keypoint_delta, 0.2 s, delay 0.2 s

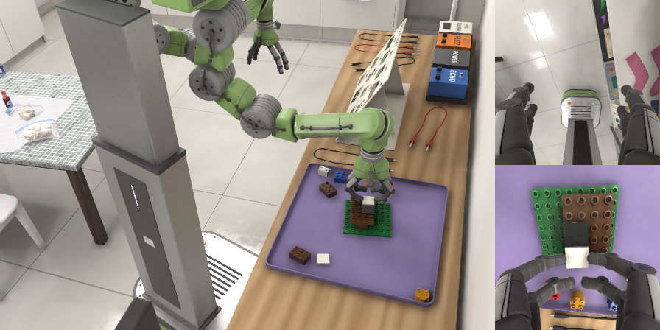R 254 1027 1062, 0 100 0, -98 0 20, 27, tips 18 -22 130, 18 21 131, -18 12 128, -18 -12 128. L -7 961 1755, 0 100 0, 79 0 -61, 126, tips 18 74 147, 18 -74 147, -18 -74 147, -18 74 147. Base. Camera 1068, -6 64 77, 100 9 0

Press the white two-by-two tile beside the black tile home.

R497491496506500510497500511t500505500i500499500m500502503r500498503 L500500500 B500500500
